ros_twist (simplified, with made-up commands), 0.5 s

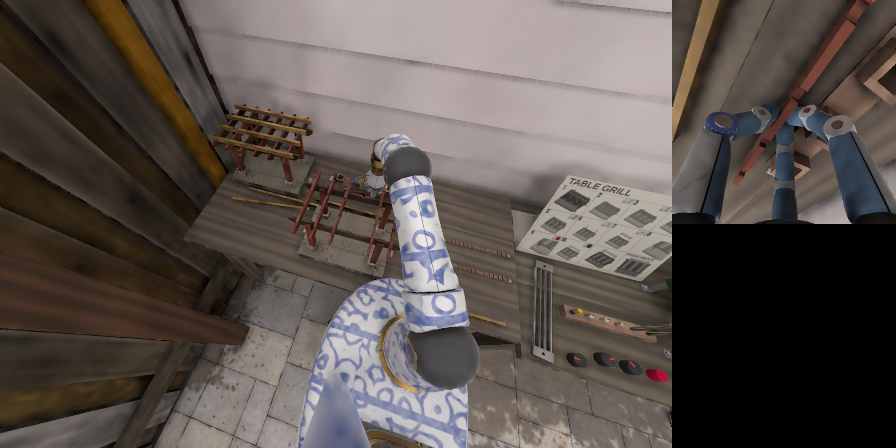R 620 190 24, 0 0 -100, 100 6 0, 6, tips 0 -13 147, 7 6 146, -8 6 145. Base. Camera 3 170 825, 47 14 -87, 29 -96 0

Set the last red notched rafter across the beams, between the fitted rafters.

twist: {linear: {x: 0.001, y: 0.000, z: 0.148}, angular: {x: 0.00, y: 0.00, z: 0.21}}
gripper: {position: 0.000}
thumb: {thumb_x: 0.000, thumb_y: 0.000, thumb_z: 0.000}
index: {index_x: -0.004, index_y: -0.003, index_z: -0.002}
middle: {middle_x: 0.004, middle_y: -0.002, middle_z: -0.001}
cmd_vel: {linear: {x: 0.000, y: 0.000}, angular: {z: 0.000}}
